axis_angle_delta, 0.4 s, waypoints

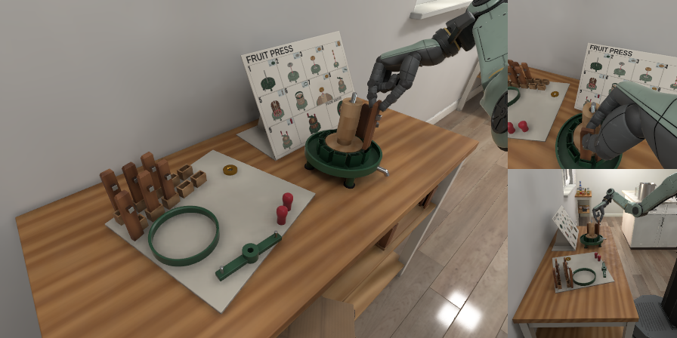R 522 -405 218, -3 50 -87, 100 1 -3, 0, tips 19 43 148, 22 67 150, 8 53 76, -13 51 68. Base. Camera 231 245 518, 60 -51 -61, -66 -75 -1

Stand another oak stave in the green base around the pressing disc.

position: 0.0 0.0 -2.0; rotation: -0.56 -0.83 0.02 0.1; thumb: 0.4 1.8 -0.6; index: 0.3 -1.6 -0.6; middle: 0.0 0.1 -0.1; ring: 0.0 0.1 0.0
base: 0.0 0.0 0.0
